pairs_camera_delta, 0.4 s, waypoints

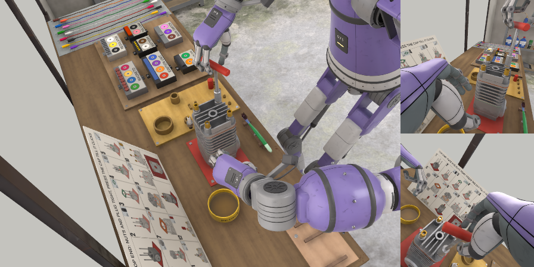R 37 -173 815, 8 61 79, -79 53 -32, 27, tips 15 26 124, 24 68 125, 6 69 125, -10 40 66. L 89 70 781, 24 -3 97, 92 34 -21, 49, tips 15 -15 124, 24 -78 126, 6 -79 125, -10 -41 66. Base. Camera 891, -11 -59 -80

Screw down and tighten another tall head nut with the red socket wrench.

R: position x=+0 y=+0 z=+1 rotation rx=-1.0 ry=-4.4 rz=-6.1 grip=-3 thumb thumb_x=-1 thumb_y=+0 thumb_z=+1 index index_x=+0 index_y=-1 index_z=+0 middle middle_x=+0 middle_y=-2 middle_z=+1 ring ring_x=+0 ring_y=+0 ring_z=+0 | L: position x=+0 y=+0 z=+0 grip=-1 thumb thumb_x=+0 thumb_y=+1 thumb_z=+0 middle middle_x=+0 middle_y=+0 middle_z=+0 ring ring_x=+0 ring_y=+0 ring_z=-1 | base forward=+0 left=+0 turn_left=+0.0
